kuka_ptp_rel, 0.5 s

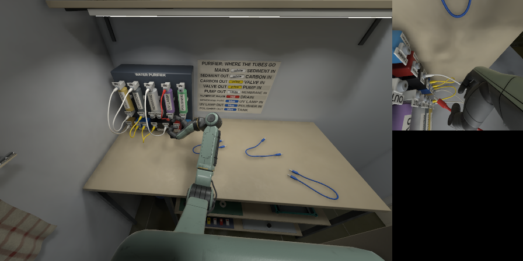R joints 99 40 81 71 -105 160, 226 -660 191, 87 -48 10, 36 50 -79, 16, tips 22 32 129, 23 81 131, 8 53 89, -13 48 80. Torso joints 504. Base. Head -86 43. Camera 36 -83 690, 5 -73 -68, -100 -7 0

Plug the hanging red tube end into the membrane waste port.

PTP_REL {A1 -0.03, A2 -0.45, A3 -0.40, A4 0.23, A5 0.44, A6 0.39}
GRIP(16.1)
